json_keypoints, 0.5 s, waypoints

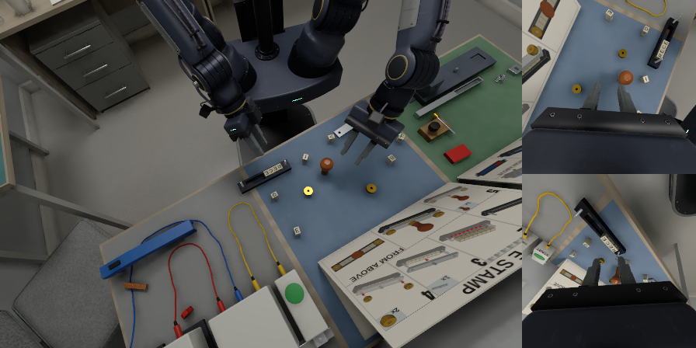R 397 -95 109, 43 29 -85, -88 34 -33, 32. L 480 125 114, 27 -41 -87, -81 -59 3, 32. Camera 734 -87 705, -40 -3 -92, 18 98 -12
{"right": {"points": [345.1, -130.5, 211.8, 419.9, -104.1, 118.1, 374.1, -86.5, 100.8]}, "left": {"points": [447.3, 173.4, 218.2, 458.9, 109.1, 114.3, 500.9, 139.9, 112.9]}}

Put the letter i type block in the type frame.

{"right": {"points": [387.1, -21.9, 174.5, 439.0, 16.0, 69.9, 394.1, 42.3, 70.1]}, "left": {"points": [466.7, 249.1, 203.8, 476.9, 183.2, 100.7, 514.3, 218.9, 94.7]}}
